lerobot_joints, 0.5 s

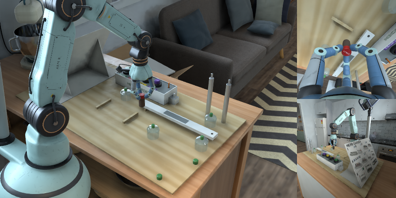R joints 12 7 116 1 49 -9, 385 -88 131, 1 -2 -100, 100 -6 1, 21, tips 0 -18 146, 16 9 147, -16 9 146. Torso joints 280. Base. Camera -557 -840 889, 67 51 -54, 60 -80 0
{"j1.pos": 12.3, "j2.pos": 6.9, "j3.pos": 116.5, "j4.pos": 1.1, "j5.pos": 48.6, "j6.pos": -9.4, "grip.pos": 15, "thumb_x.pos": 0.0, "thumb_y.pos": -18.4, "thumb_z.pos": 145.9, "index_x.pos": 16.2, "index_y.pos": 9.0, "index_z.pos": 146.6, "middle_x.pos": -16.1, "middle_y.pos": 9.2, "middle_z.pos": 145.9, "t1.pos": 280.0, "forward.pos": 0.0, "left.pos": 0.0, "turn_left.pos": 0.0}

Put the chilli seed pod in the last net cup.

{"j1.pos": 0.4, "j2.pos": 16.1, "j3.pos": 100.8, "j4.pos": -0.3, "j5.pos": 54.4, "j6.pos": 3.4, "grip.pos": 4, "thumb_x.pos": 0.0, "thumb_y.pos": -10.6, "thumb_z.pos": 142.3, "index_x.pos": 6.0, "index_y.pos": 2.4, "index_z.pos": 141.6, "middle_x.pos": -6.5, "middle_y.pos": 3.5, "middle_z.pos": 141.3, "t1.pos": 280.0, "forward.pos": -0.1, "left.pos": 0.1, "turn_left.pos": 0.0}
